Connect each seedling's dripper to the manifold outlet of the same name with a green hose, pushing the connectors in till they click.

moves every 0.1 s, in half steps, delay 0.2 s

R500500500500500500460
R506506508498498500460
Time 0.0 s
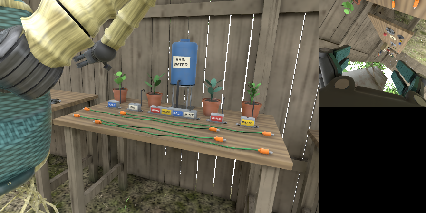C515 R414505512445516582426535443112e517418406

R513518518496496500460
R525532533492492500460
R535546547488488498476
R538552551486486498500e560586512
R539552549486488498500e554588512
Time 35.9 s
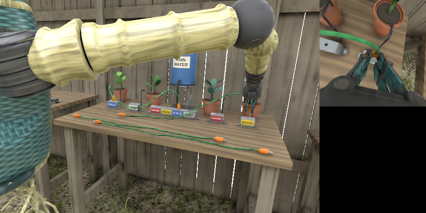C515 R616562516519587546593500463017e551477388

R500518498
R500520498
R498516498
R498514500
R498514500
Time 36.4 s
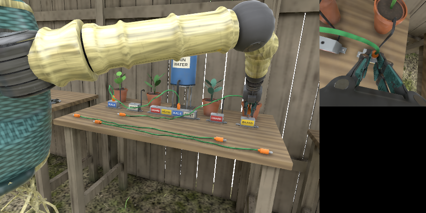C515 R616567516519586547593500463017e551479387

R498516502
R498518502498500502500
R498526502e504522510
R500538502494500504500
R500542502
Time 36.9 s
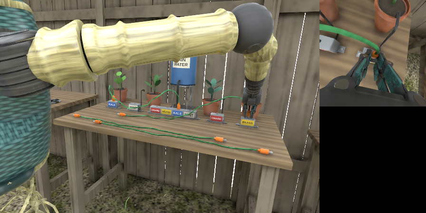C515 R616570516519586547593500463017e552481388

R500548502494500504500
R500552502492500504500
hold
R498540500
R498528500
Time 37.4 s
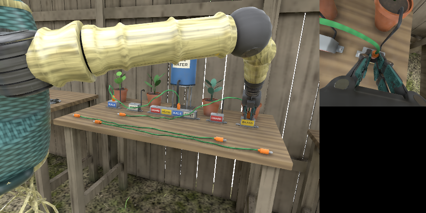C515 R617572516519586547593500462017e552483389

R498514500494498504500
R498504498498498502500
R496494498
R496492500500500500500
hold
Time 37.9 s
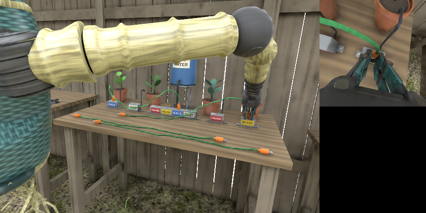C515 R617572516518586547593500463017e552482389

R496492500
hold
R496492500500500500513
hold
hold
R500500498
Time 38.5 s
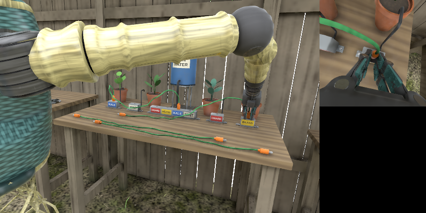C515 R616571516519586547593500463030e552481389

R500498498
R494482490
R489460480
R485432466e500470448
R479416457
